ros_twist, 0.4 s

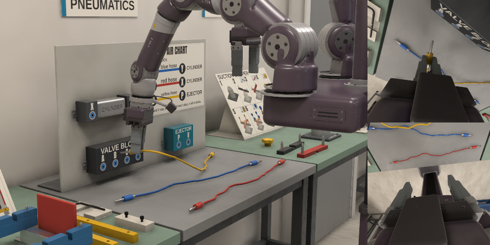R 284 -40 346, 0 0 -100, 0 -100 0, 94. L 533 151 123, 8 7 -99, 28 -96 -5, 14. Base. Camera -421 1400 488, 53 -83 -18, -84 -54 0

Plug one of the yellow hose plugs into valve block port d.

right_twist: {linear: {x: 0.000, y: 0.000, z: 0.000}, angular: {x: 0.00, y: 0.00, z: 0.00}}
right_gripper: {position: 0.094}
left_twist: {linear: {x: 0.006, y: -0.113, z: -0.065}, angular: {x: -0.11, y: -0.12, z: -0.76}}
left_gripper: {position: 0.000}
cmd_vel: {linear: {x: 0.000, y: 0.000}, angular: {z: 0.000}}
